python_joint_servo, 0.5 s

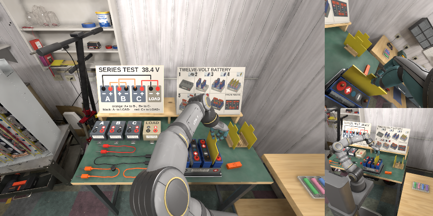R joints -87 46 -99 110 9 71 74, 408 -24 211, -2 -1 -100, 1 -100 1, 0, tips 13 30 105, 17 41 105, 4 43 105. Torso joints 568. Base. Camera 24 169 689, 76 9 -65, 12 -99 0
arm.servo_j([-1.523, 0.802, -1.729, 1.915, 0.159, 1.236, 1.300])
arm.gripper.move(0.000)
arm.move_thumb(0.013, 0.030, 0.105)
arm.move_index(0.017, 0.041, 0.105)
arm.move_middle(0.004, 0.043, 0.105)
torso.move(0.568)
base.move(0.000, 0.000, 0.000)

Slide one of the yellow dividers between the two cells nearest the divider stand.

arm.servo_j([-1.501, 0.833, -1.651, 1.987, 0.201, 1.143, 1.333])
arm.move_thumb(0.016, 0.038, 0.103)
arm.move_index(0.017, 0.036, 0.103)
arm.move_middle(0.004, 0.042, 0.104)
